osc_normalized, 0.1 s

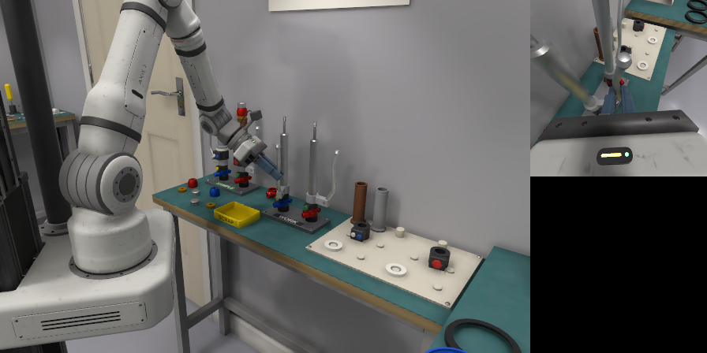R 448 237 139, 68 -39 -62, -44 -89 8, 9. Camera 223 -719 499, 18 92 -35, 98 -20 0

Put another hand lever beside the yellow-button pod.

[-0.049, 0.036, 0.009, 0.021, 0.023, -0.001, 0.88]
